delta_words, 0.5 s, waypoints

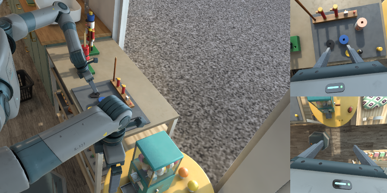R -8 686 396, 0 100 0, 33 0 -94, 128. L -168 1015 1149, 30 93 19, 52 0 -85, 69. Base. Camera 1168, 11 67 74, 99 -16 0

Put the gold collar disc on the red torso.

R right 0 tipaway 0 L right 4 down 96 near 66 tipnear 1 tipleft 1 B500500500
